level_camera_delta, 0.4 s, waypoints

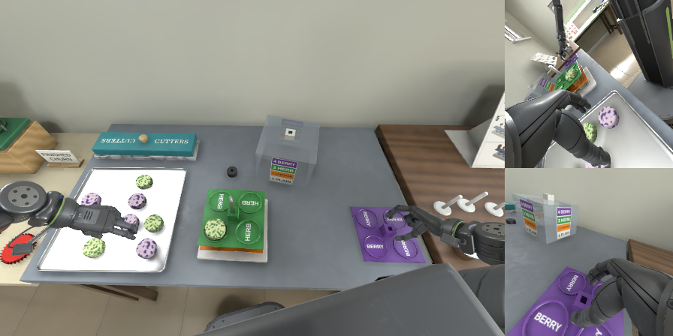R 402 598 240, -47 88 1, 2 0 100, 53, tips 13 6 105, 20 72 105, 5 72 106, -8 33 56, -18 33 50. L -348 554 199, 2 100 4, -100 2 -4, 74, tips 12 4 104, 20 -83 105, 6 -83 105, -8 -34 55, -18 -33 50. Base. Camera 655, 0 80 60, 100 0 0

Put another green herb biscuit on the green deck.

R500500500500500500499t500500500m500500500r500500499l500500500 L403539493496469501499t500500500i500500500m500500500r500500500l500500500 B500500500
